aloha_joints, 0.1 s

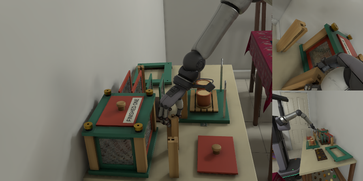R joints 119 -1 24 83 -29 -6 -2, 580 46 114, 0 0 -100, 80 60 0, 22, tips 12 21 104, 20 55 105, 5 56 105, -8 34 50. Torso joints 780. Base. Camera 493 913 661, 20 -88 -44, -98 -18 -9
[2.084, -0.021, 0.424, 1.445, -0.513, -0.101, -0.026, 0.27, 0.012, 0.021, 0.104, 0.020, 0.055, 0.105, 0.005, 0.056, 0.105, -0.008, 0.034, 0.050, 0.780, 0.000, 0.000, 0.000]

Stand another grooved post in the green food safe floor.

[2.142, 0.012, 0.454, 1.471, -0.513, -0.151, -0.039, 0.09, 0.013, 0.034, 0.101, 0.019, 0.048, 0.104, 0.005, 0.050, 0.103, -0.008, 0.034, 0.048, 0.780, 0.000, 0.000, 0.000]
